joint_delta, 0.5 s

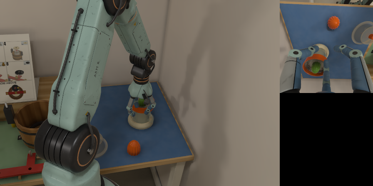R joints 40 23 119 10 32 -110, 305 -270 161, 0 0 -100, 47 88 0, 47, tips 0 -32 146, 27 15 147, -27 16 146. Torso joints 272. Base. Camera -492 -40 879, 77 -22 -60, -23 -97 6

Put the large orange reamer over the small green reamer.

R526535644606332360501t500501500i500500500m500500500 B500500500
